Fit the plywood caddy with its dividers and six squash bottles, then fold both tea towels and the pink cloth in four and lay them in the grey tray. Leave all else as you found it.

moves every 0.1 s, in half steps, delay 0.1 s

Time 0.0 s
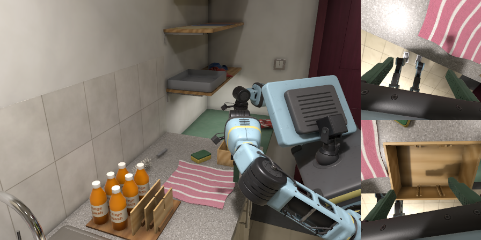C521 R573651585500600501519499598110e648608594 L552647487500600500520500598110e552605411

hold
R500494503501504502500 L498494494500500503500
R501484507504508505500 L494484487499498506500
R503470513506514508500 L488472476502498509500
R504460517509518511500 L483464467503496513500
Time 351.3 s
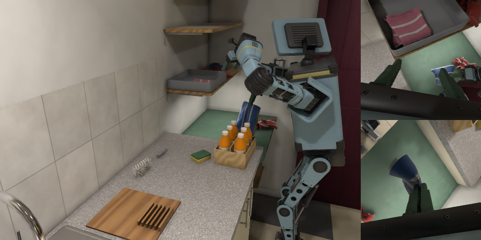C521 R611647693462588473428453448003e664607777 L569580658470576557588500547079e585574558

hold
hold
hold
hold
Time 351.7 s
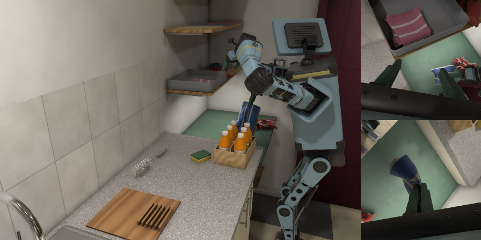C521 R611647693462588473428453448003e664607777 L569580658470576557588500547079e585574558

hold
hold
hold
hold
hold
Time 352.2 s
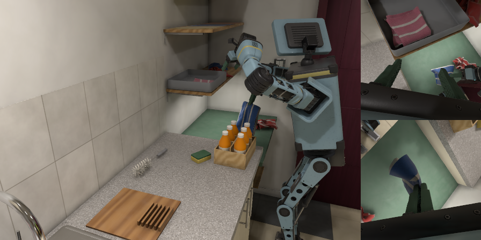C521 R611647693462588473428453448003e664607777 L569580658470576557588500547079e585574558

hold
hold
R495490504500506500500
R492476509498512501500
R489464514498520501500
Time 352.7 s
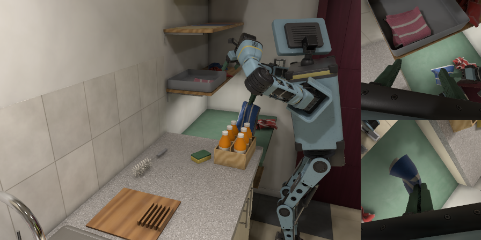C521 R610645694461588474427453451003e664606777 L569580658470577557588500547079e585574558

R485456517500524500500
R482448520501528502500
R481444521500530503500
R479444522498530501500e498458494
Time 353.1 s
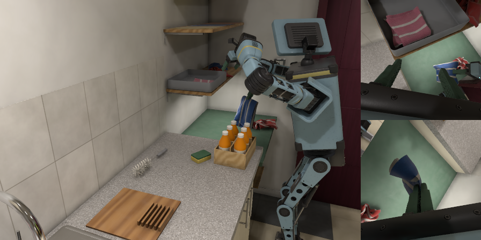C521 R607635698456588481420452465003e663599776 L569580658470576557588500547079e585574558

R481444524498530501500
R482442522501532502500
R482444522501532502500
R482442522498530501500
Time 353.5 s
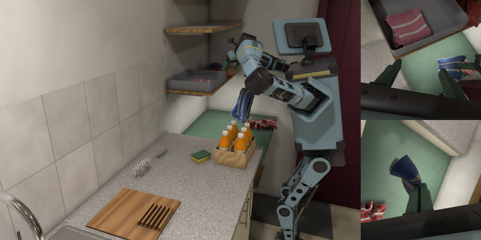C521 R603623703452587492414451484003e662590774 L569580658470577557588500547079e585574558

R482438522500530503500
R481432524501530507500
R479426522502528512500
R476422522503528513500
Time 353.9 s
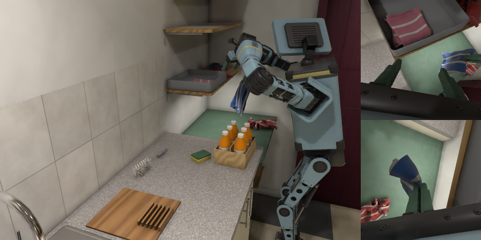C521 R599609708448585503415448504003e661582771 L569580658470577557588500547079e585574558

R476418522504528515500
R478418523504528515500e504448479
R479418522501526514500
R478420520503526516500
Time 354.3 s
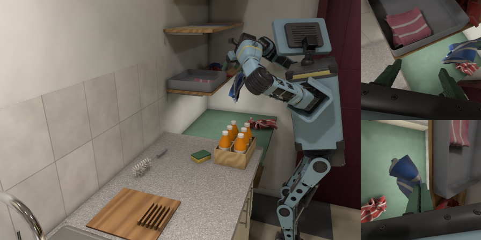C521 R594591713441579516423439519003e661572767 L569580658470576557588500547079e585574558

R478422520504524517500
R475424517506516521500
R475428513510508525500
R476430512513504528500
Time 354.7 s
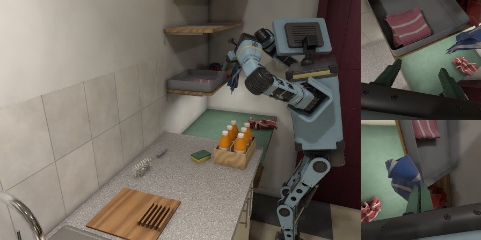C521 R589575717434570528436428527003e661565762 L569580658470577557588500547079e585574558

R476432512511504530500
R476436509511504530500e511480494
R476440509513502528500e511480494
R475448505513500528500
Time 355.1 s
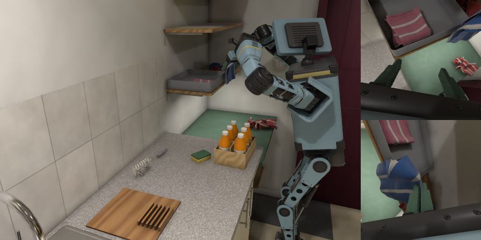C521 R584560719422552535453414521003e663560761 L569580658470577557588500547079e585574558

R474456503512500531500
R476466502512500531500
R476470502513500528500
R478474502512500524500
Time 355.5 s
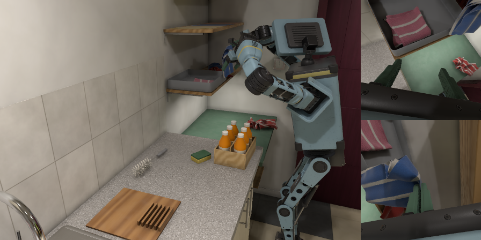C521 R579551720413530539473405512003e663560760 L569580658470576557588500547079e585574558

R483478501509500521500
R487484500505500516500
R492490499504500512500
hold
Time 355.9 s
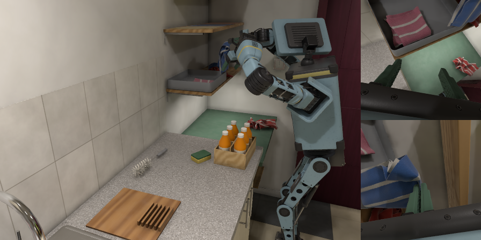C521 R575547720410516541486401507003e662561760 L569580658470576557588500547079e585574558

R498498501
hold
hold
hold
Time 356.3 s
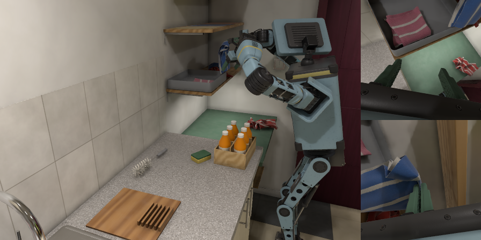C521 R575547720410514541487401506003e662561760 L569580658470576557588500547079e585574558

hold
hold
hold
hold
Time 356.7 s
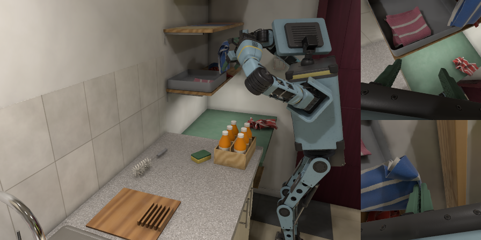C521 R575547720410514541487401506003e662561760 L569580658470576557588500547079e585574558

hold
hold
hold
hold
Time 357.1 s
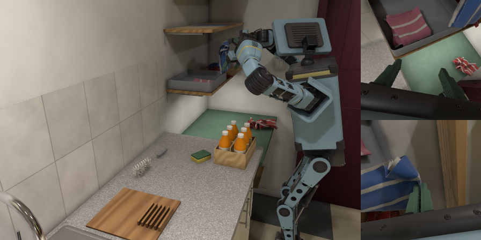C521 R575547720410514541487401506003e662561760 L569580658470576557588500547079e585574558

hold
hold
hold
hold
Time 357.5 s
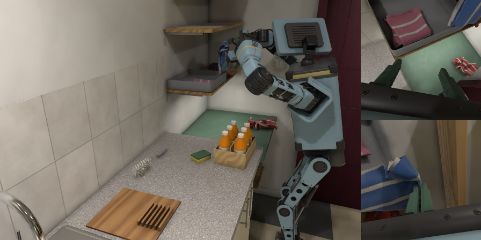C521 R575547720410514541487401506003e662561760 L569580658470576557588500547079e585574558

hold
hold
hold
hold
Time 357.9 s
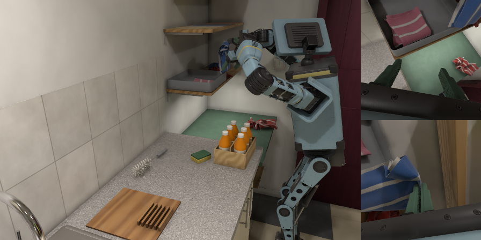C521 R575547720410514541487401506003e662561760 L569580658470576557588500547079e585574558

hold
hold
hold
R487502500
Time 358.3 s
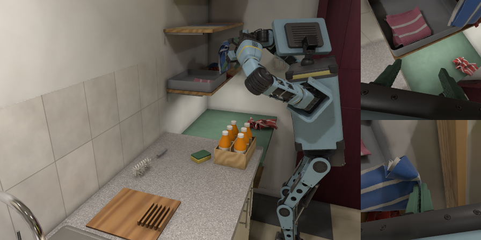C521 R575547720410514541487401506003e662561760 L569580658470576557588500547079e585574558

R473504501501500502500
R457506504
R447506505501500504500
R438508504e475508482
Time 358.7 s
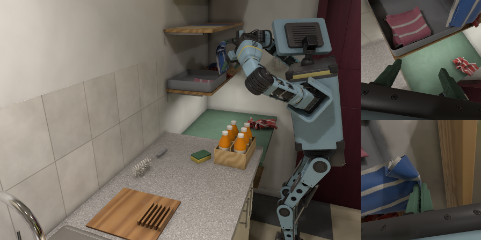C521 R567548721410513541488401505003e658563758 L569580658470577557588500547079e585574558

R435510506501500504500
R435510509
R435516515
R438516522
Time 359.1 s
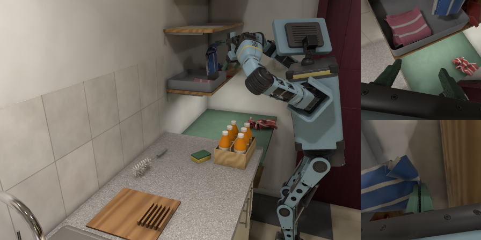C521 R552550723410511541490401505003e652566754 L569580658470577557588500547079e585574558

R442520524501498502500
R442520527
R441520525e480514485
R441518525500500500500
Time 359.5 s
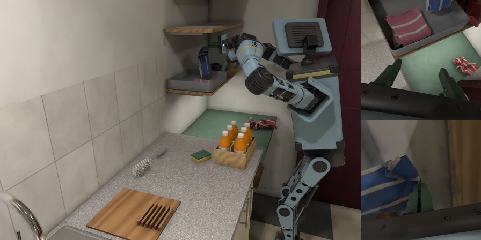C521 R539554729409511541490401504003e647570752 L569580658470577557588500547079e585574558

R441518525
R441518525499500498500
R443518525499500496500
R449516523498500494500
